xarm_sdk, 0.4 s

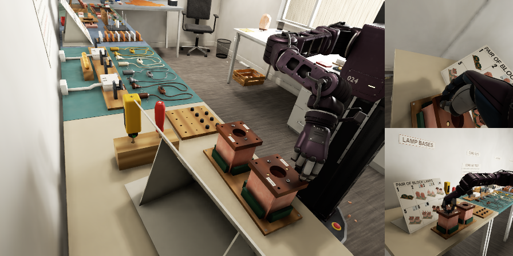R 579 107 151, 0 0 -100, 87 49 0, 9, tips 13 28 104, 20 49 105, 5 49 105, -8 36 47, -18 36 43. Base. Camera 1048 235 519, -53 -63 -57, -81 58 10
arm.set_servo_cartesian([578.9, 106.9, 151.3, 180.0, -0.2, 119.3])
arm.set_gripper_position(96)
arm.move_thumb(12.9, 27.5, 104.2)
arm.move_index(19.6, 48.9, 105.5)
arm.move_middle(5.0, 49.5, 105.0)
arm.move_ring(-8.5, 36.0, 47.1)
arm.move_little(-18.4, 35.5, 42.9)
base.move(0.0, 0.0, 0.0)

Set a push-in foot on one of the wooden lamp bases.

arm.set_servo_cartesian([580.3, 106.3, 141.9, 179.9, -0.2, 119.3])
arm.set_gripper_position(0)
arm.move_thumb(14.2, 36.8, 101.4)
arm.move_index(18.5, 42.9, 103.5)
arm.move_middle(4.6, 45.2, 103.3)
arm.move_ring(-8.7, 35.4, 46.7)
arm.move_little(-18.0, 35.1, 42.9)
